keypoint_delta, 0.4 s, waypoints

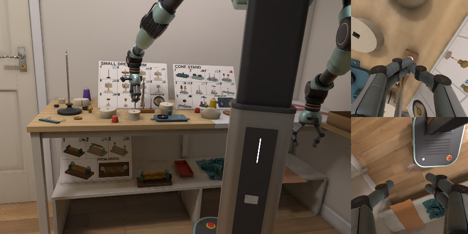R 589 384 1066, 0 100 0, -99 0 15, 59, tips 0 -39 145, 12 38 146, -12 38 146. L -214 314 1440, 0 100 0, -54 0 84, 0, tips 0 7 144, 12 -2 144, -12 -8 146. Base. Camera 1151, 2 27 96, 100 -6 0

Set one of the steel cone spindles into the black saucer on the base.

R500500500505500499496500500t500500500i500500500m500500500 L499465498495501503503501498t500493496i500502499m500508496 B500500500
